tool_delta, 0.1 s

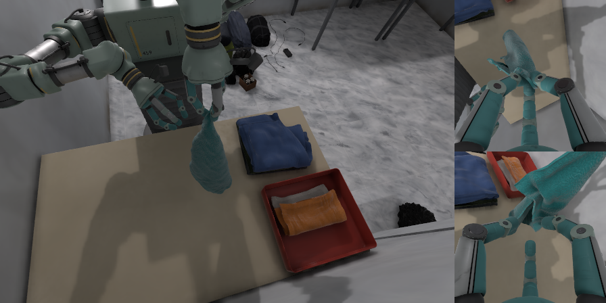R -121 568 379, 72 48 -49, -53 -5 -84, 39, tips 0 -27 147, 24 13 147, -24 14 146. L -13 407 295, 9 95 -30, 43 -31 -85, 1, tips 0 8 148, 4 -7 147, -7 -6 148. Base. Camera 897, 4 90 44, 100 -5 0

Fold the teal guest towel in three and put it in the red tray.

R499500499500500507502t500499500i501501500m499501500 L500499501501500497538t500471480i471522471m534522469 B500500500
